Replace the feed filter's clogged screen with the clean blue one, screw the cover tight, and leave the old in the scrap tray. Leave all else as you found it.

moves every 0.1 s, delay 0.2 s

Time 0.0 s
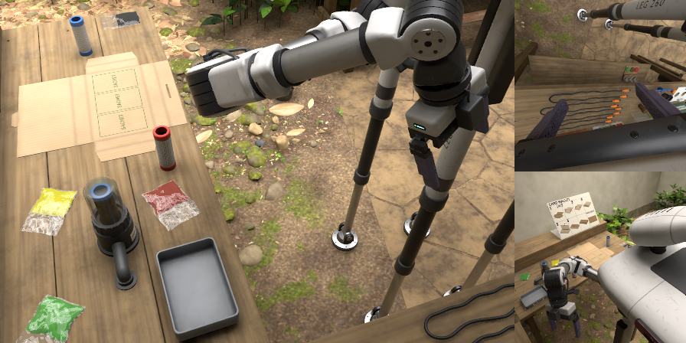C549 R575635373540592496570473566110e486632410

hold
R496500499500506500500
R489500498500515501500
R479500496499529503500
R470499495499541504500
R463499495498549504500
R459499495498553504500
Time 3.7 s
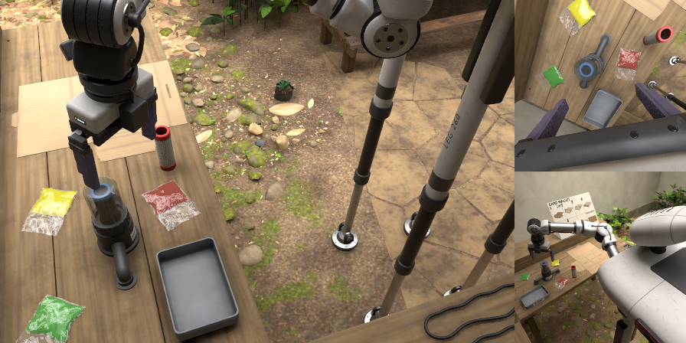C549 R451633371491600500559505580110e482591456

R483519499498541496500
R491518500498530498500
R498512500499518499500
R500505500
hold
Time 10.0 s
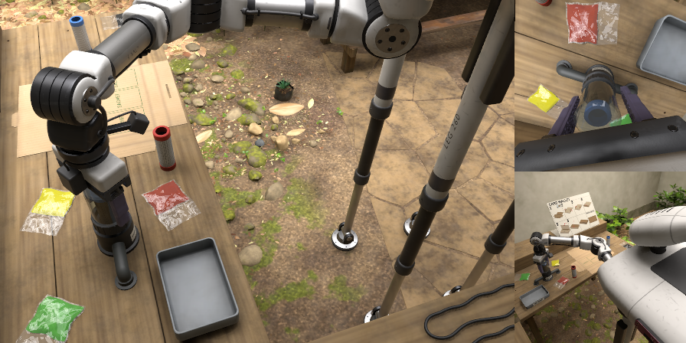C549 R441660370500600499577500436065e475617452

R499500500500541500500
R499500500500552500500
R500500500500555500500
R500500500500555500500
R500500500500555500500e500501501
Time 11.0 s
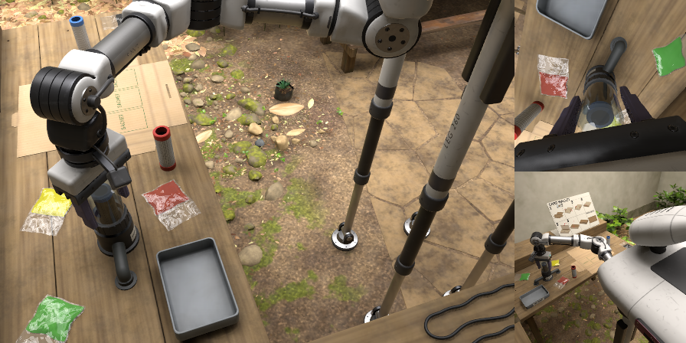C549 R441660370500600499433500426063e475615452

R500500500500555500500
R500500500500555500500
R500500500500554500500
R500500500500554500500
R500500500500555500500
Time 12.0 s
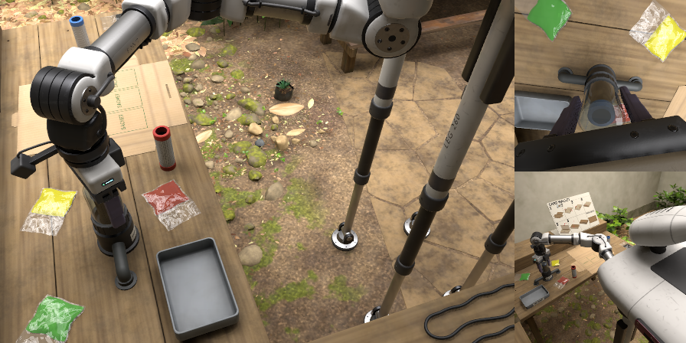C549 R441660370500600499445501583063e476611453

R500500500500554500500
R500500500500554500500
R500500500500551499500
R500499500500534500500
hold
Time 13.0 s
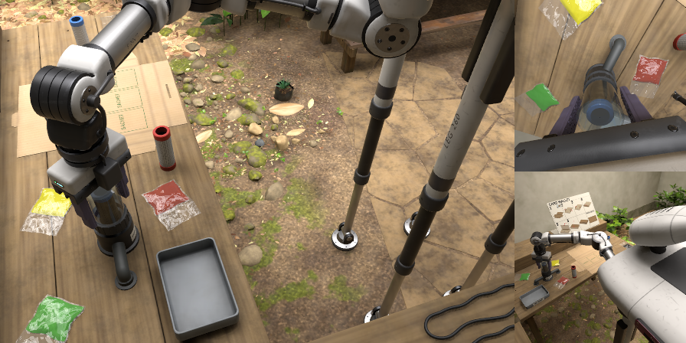C549 R441660370500600499554501584063e477607453

hold
hold
R500500500500496501500
R500500500500479501500
R500499500500459501500
R500499500500448501500
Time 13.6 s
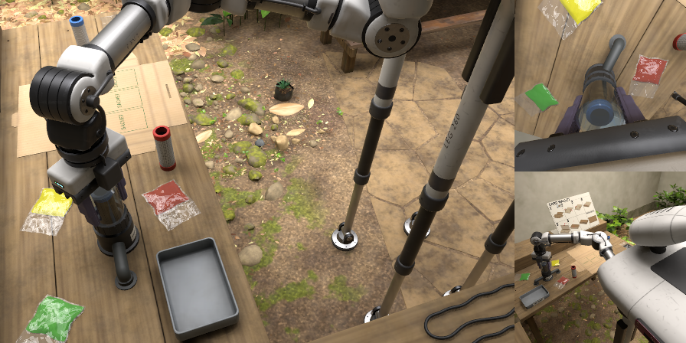C549 R441660370500600499553500585052e477607453

R500499499500445501500
R500499499499445501500e498510501
R500499499499445500500
R500499499499445500500
R500499499499445500500
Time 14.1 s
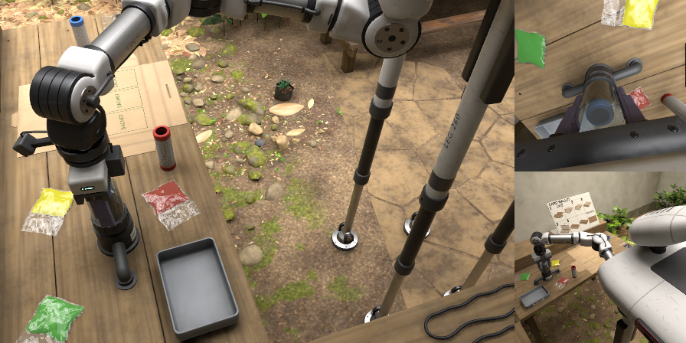C549 R441660370500600500473500596052e476610453

R500499498499445500500
R500499498499445500500
R500499498499445500500
R501499498499445500500
R501499498499445499500
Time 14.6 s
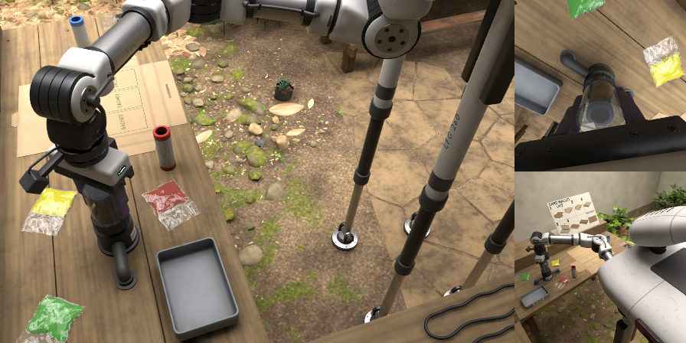C549 R441660371500600500406500533052e475613453

R501499498499445499500
R502499498499445499500
R502499498499445499500
R502499498499445499500
R502500498499445499500
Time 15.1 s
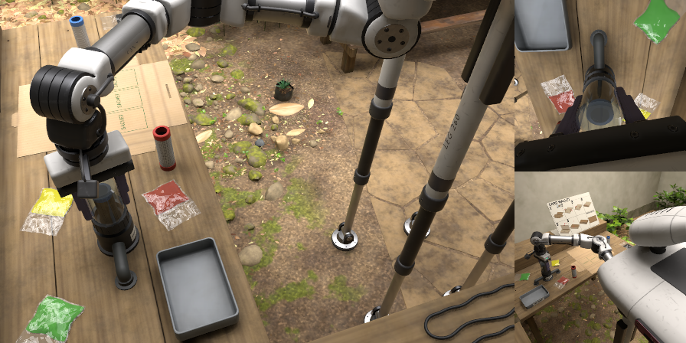C549 R440660371499600500419499442052e475615453

R502500498500445499500
R503500498500445499500
R503500499500445499500
R503500499500445499500
R503500499500445499500
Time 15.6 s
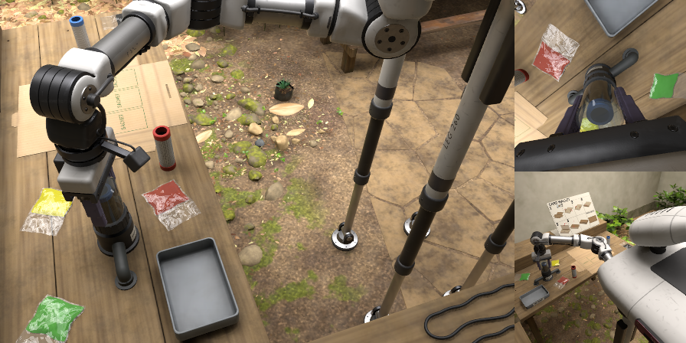C549 R440660370499600499500499400052e475616453

R503500499500448499500
R503500500500466499500
R502500500
hold
hold
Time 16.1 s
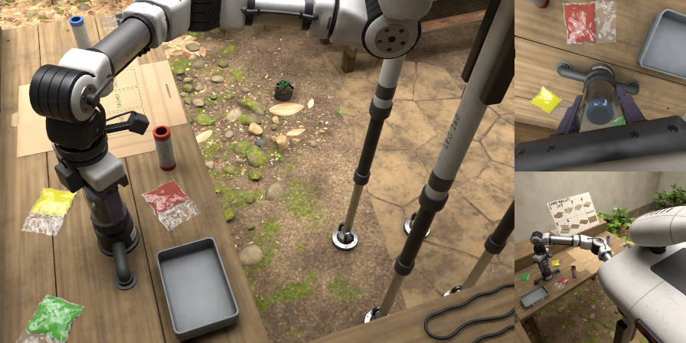C549 R440660370499600499576500434052e475617452

R502500500500500499515
R502500500500500499511
hold
hold
R500500500500504500500
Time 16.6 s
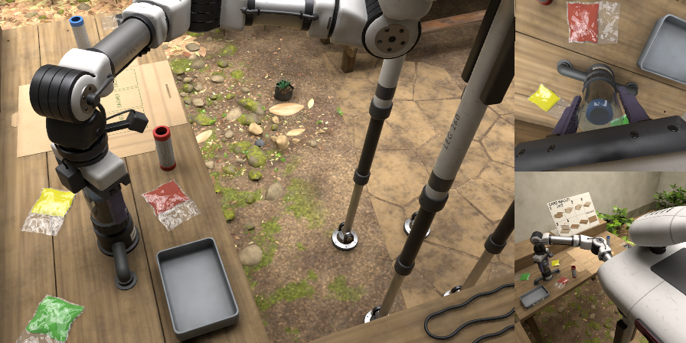C549 R441660370500600499577499436065e475617452

R500500500501521500500
R500500500501541500500
R500500500500552500500e500502501
R500500501500555500500
R500500501500555500500
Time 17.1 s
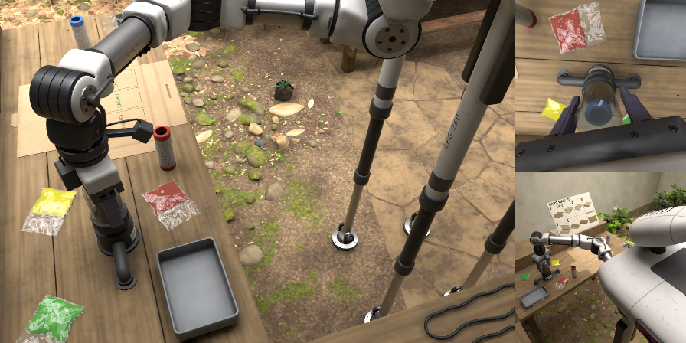C549 R441660370500600500548500413063e475616452

R500500500500555500500
R500500500500554500500
R500500500500555500500
R500500500500555500500
R500500500500555500500
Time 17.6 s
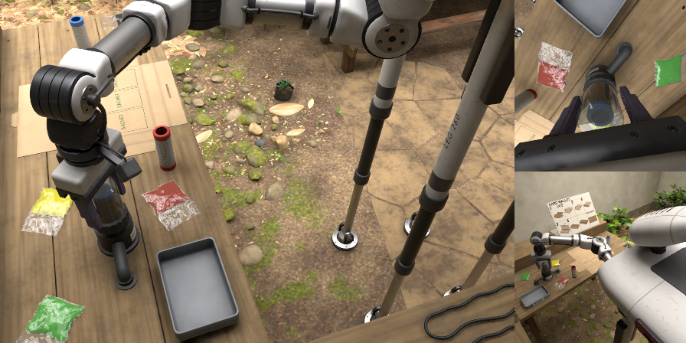C549 R441660370500600500457500410063e475616452

R500500500500554500500
R500500500500554500500
R500500500500555500500
R500500500500555500500
R500499500500555500500
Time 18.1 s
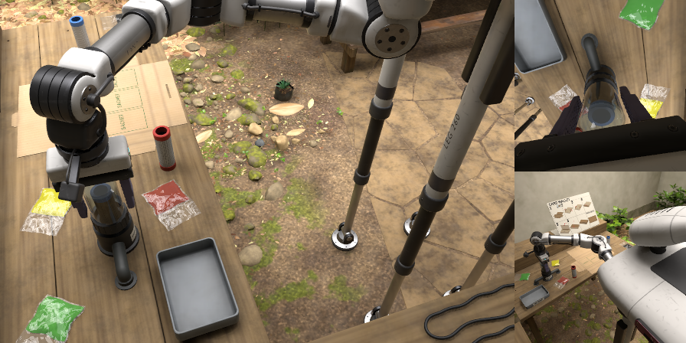C549 R441660370500600499401500483063e475614452

R500500500500554500500
R500500500500554500500
R500500500500555500500
R500500500500555500500
R500500500500555500500
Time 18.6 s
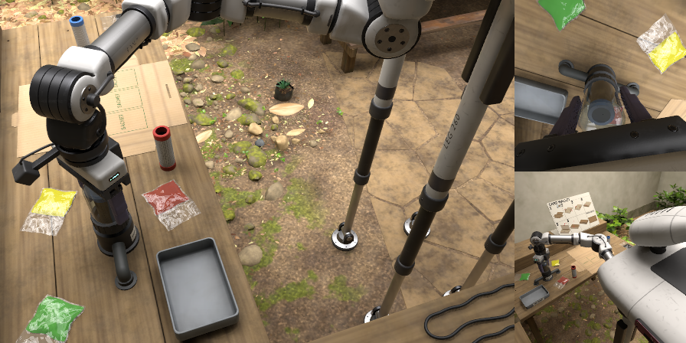C549 R441660370500600499430501571063e476611453

R500500500500555500500
R500500500500555500500e501496501
R500500500500554500500
R500500500500551500500
R500499500500533500500
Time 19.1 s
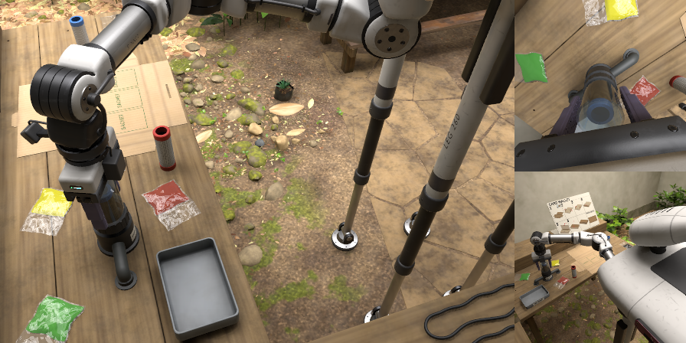C549 R441660370500600499518501598063e476609453

R500499500500514500500
hold
R500501500500500499476
hold
hold
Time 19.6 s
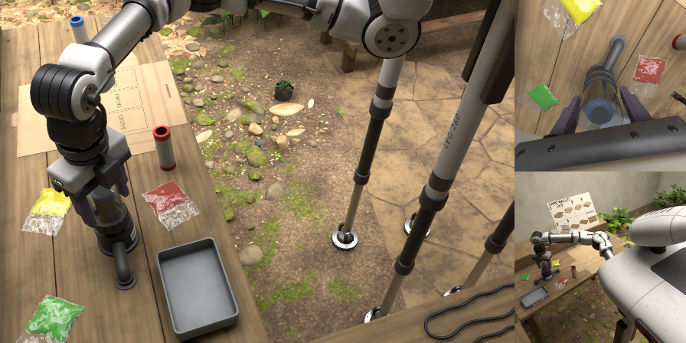C549 R441660370500600499554501584063e477607453

hold
hold
hold
R500500500500496500500
R500500500500479501500
R500499500500459501500
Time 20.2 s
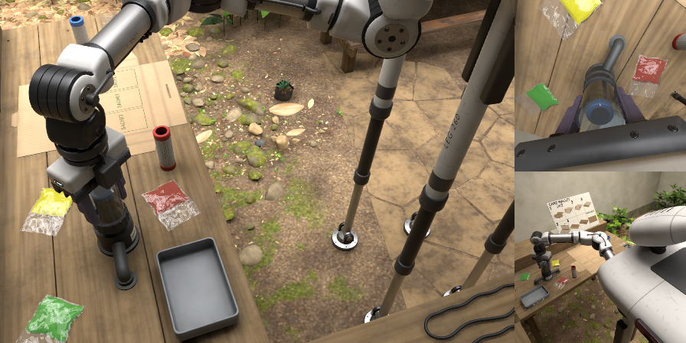C549 R441660370500600499554501584051e477607453

R500499500500448501500
R500499499500445501500
R500499499500445501500
R500500499499445501500
R500500499499445501500
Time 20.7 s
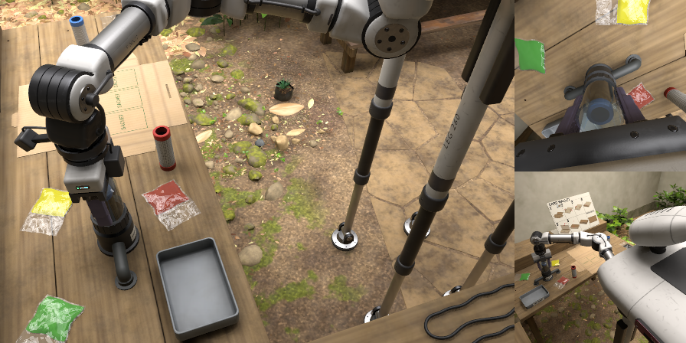C549 R441660370501600500482501598051e476609453

R500500499499445500500
R500500499499445500500
R500500498499445500500
R501500498499445500500
R501500498499445500500
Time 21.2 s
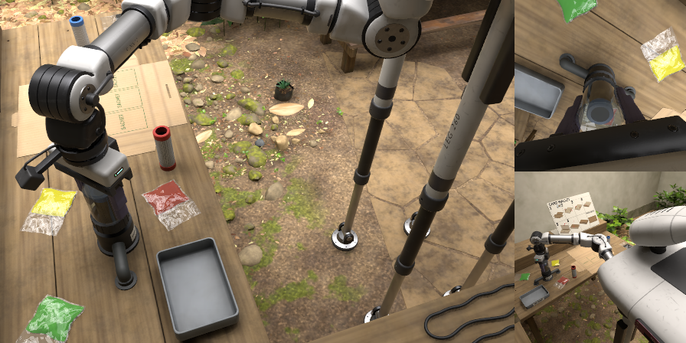C549 R441660370500600500409500542051e476612453

R501500498499445500500
R501500498499445500500
R501500498499445499500e499508500
R502500498499445499500
R502500498499445499500
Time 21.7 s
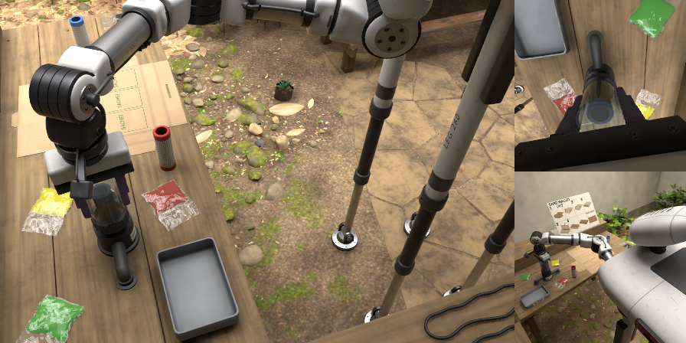C549 R441660371499600500413500450051e475613452

R502500498499445499500
R502500498499445499500
R502500498500445499500
R502500499500445499500
R502500499500445499500
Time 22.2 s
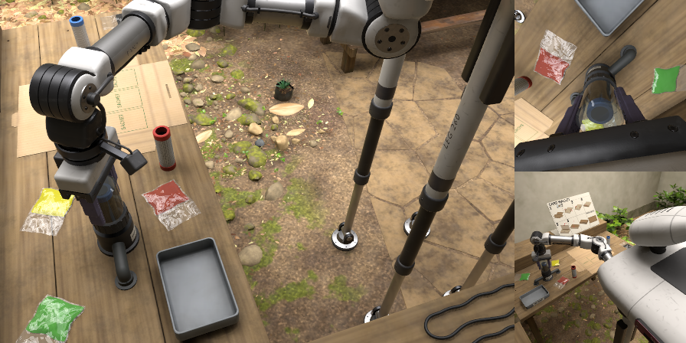C549 R440659370499600500491499400051e475616452

R502500499500445499500
R502500499500449499500
R502500499500466499500
hold
hold
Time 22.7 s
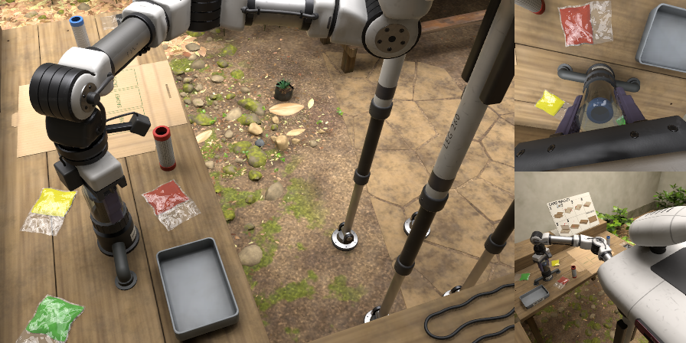C549 R440659370499600499573500432051e475617452

hold
R502500500500500499514
R502500500500500499511
hold
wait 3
R500500500500512500500
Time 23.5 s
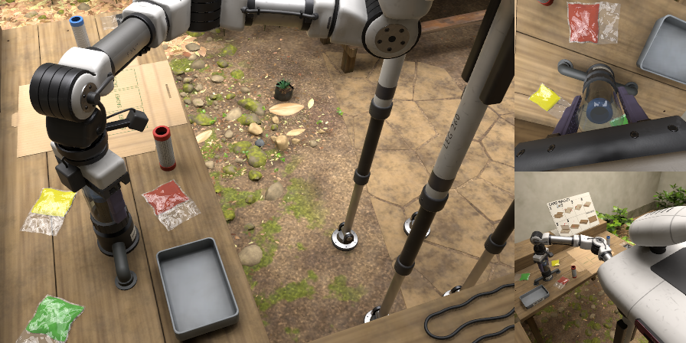C549 R441659370500600499577500436062e475617452

R500500500500532500500
R500500500500548500500
R500500500500554499500e500501500
R500500500500554499500
R500500500500555500500
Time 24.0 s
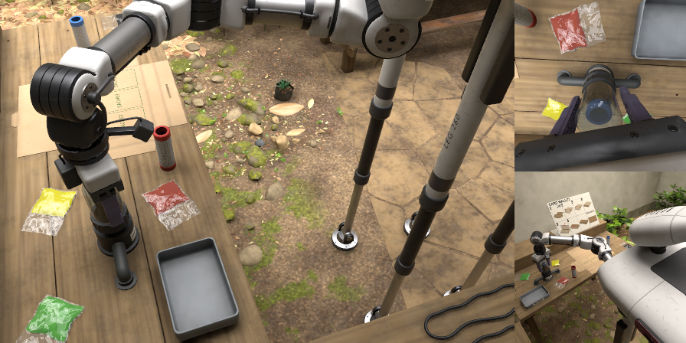C549 R441659370500600499540499408062e475616452

R500500500501555500500
R500500500500555500500
R500500500500554500500
R500500501500555500500
R500499500500555500500
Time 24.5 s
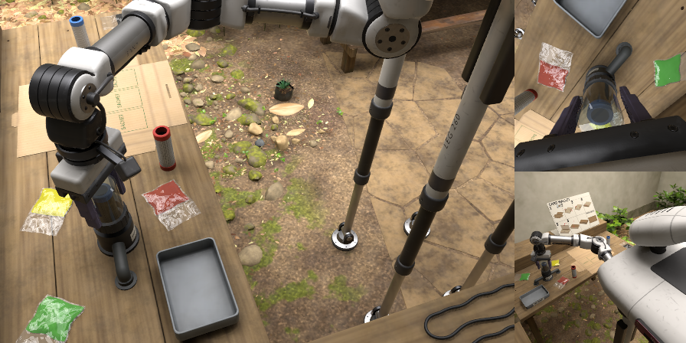C549 R441659370500600499456499410062e475616452

R500500500500555500500
R500500500500554500500
R500500500500554500500
R500500500500555500500
R500500500500555500500
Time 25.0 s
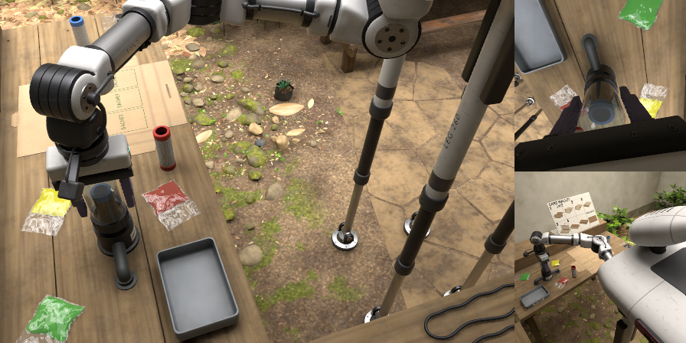C549 R441659370500600499401500484062e475613453

R499500500500555500500
R499500500500554500500e500499499
R500500500500554500500
R501500500500555500500
R500500500500555500500
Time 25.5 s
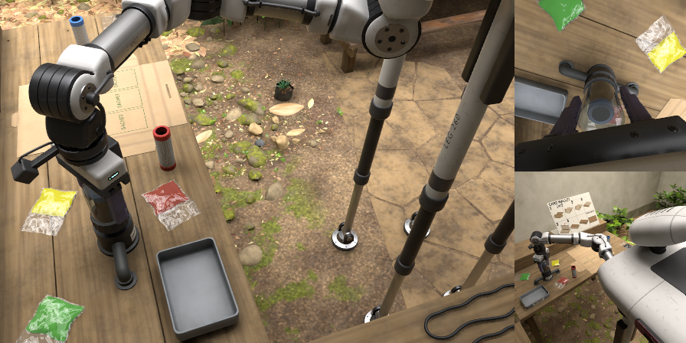C549 R441659370500600499430500571062e476611453

R500500500500555500500
R500500500500555500500
R500500500500555500500
R500499500500543500500
R500500500500523500500
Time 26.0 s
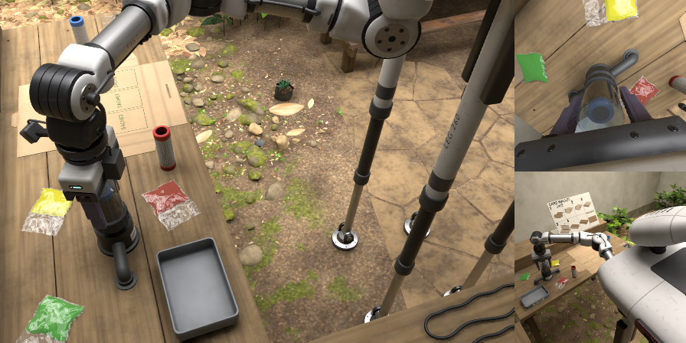C549 R441659370500600499518501598062e476609453

R500500500
hold
R500500500500499499476
hold
hold
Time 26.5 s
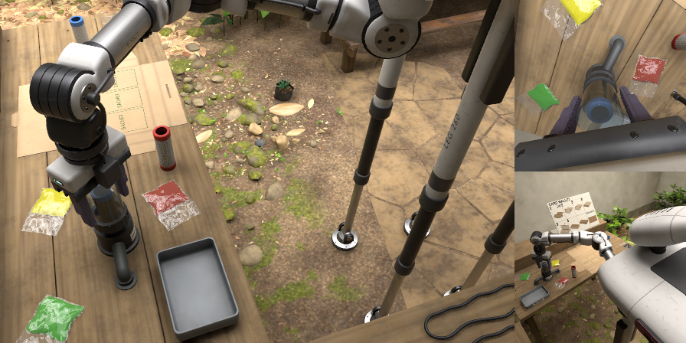C549 R441659370500600499555501584062e477607453

hold
hold
hold
R500500500500489500500
R500500500500468501500
R500500500500452501500
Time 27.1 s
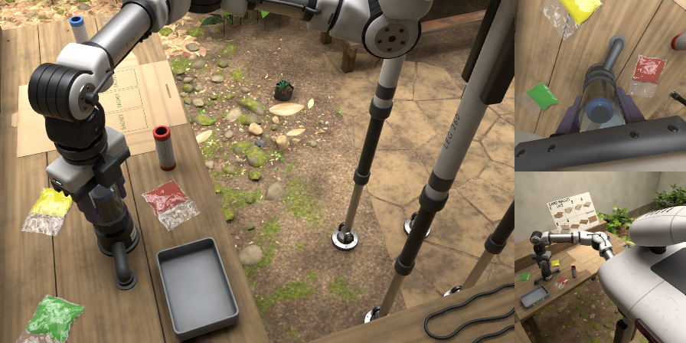C549 R441659370500600499554500584051e477607453

R500500500500446500500
R500500499499446500500
R500500499499445500500
R500500499499445500500
R500500499499445500500
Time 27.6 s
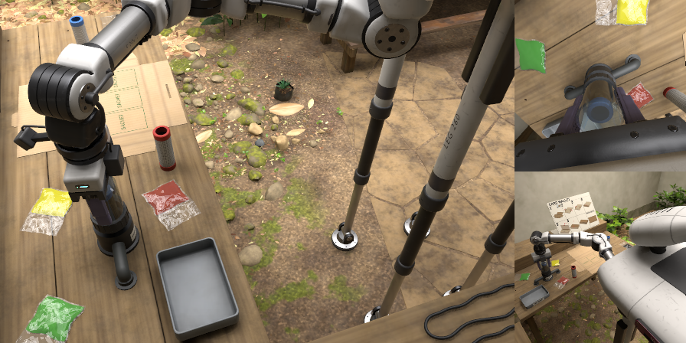C549 R441659370500600500482500598051e476609453

R500500499499445500500
R500500498499445500500
R500500498499445500500
R501500498499445500500
R501500498499445500500
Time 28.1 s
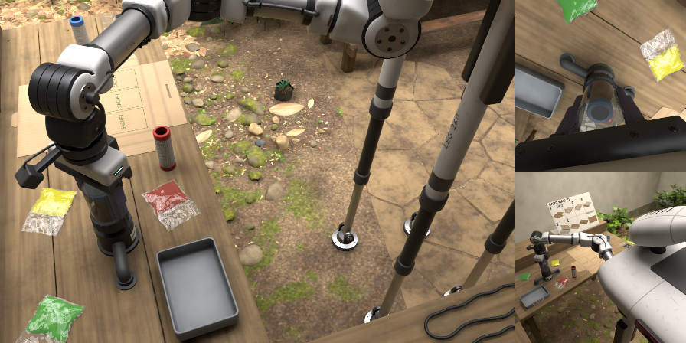C549 R441659371500600500409500542051e476612453

R501500498499445499500
R501500498499445499500
R502500498499445499500
R502500498499445499500
R502500498499445499500
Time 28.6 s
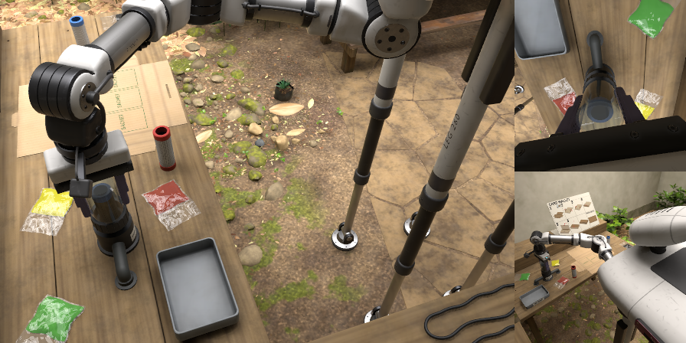C549 R440659371499600500413499450051e475614453

R502500498500445499500
R502500498500445499500
R502499499500445499500e499507498
R502499499500445499500
R502498499500445499500
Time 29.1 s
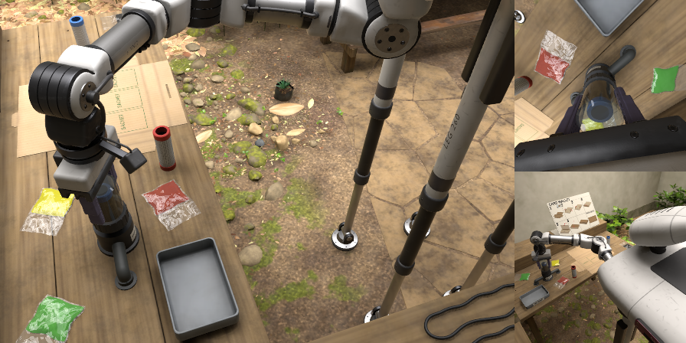C549 R440659370499600499491499400051e475615452

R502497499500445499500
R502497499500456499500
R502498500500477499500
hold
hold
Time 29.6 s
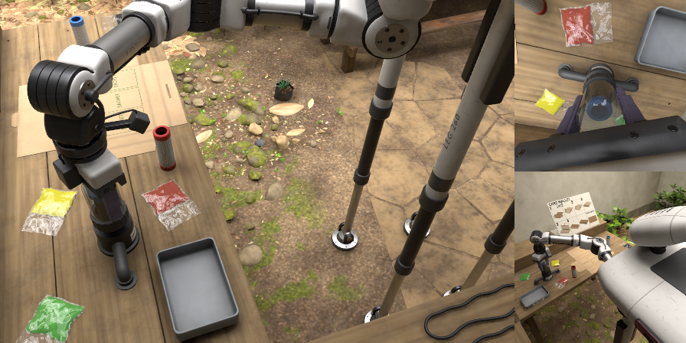C549 R441658370500600499573499432051e475617452

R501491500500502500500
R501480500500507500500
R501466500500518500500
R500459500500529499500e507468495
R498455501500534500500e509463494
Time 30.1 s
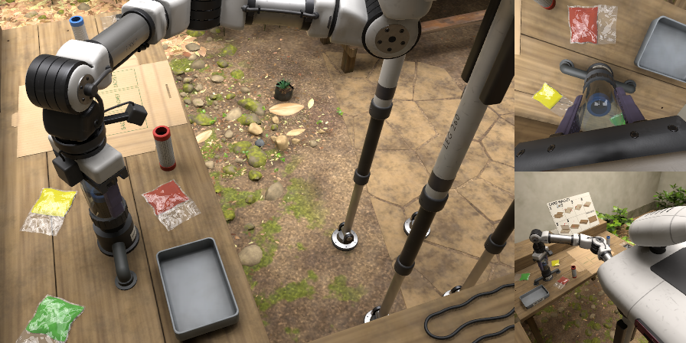C549 R441655370500600499575500434051e475615452

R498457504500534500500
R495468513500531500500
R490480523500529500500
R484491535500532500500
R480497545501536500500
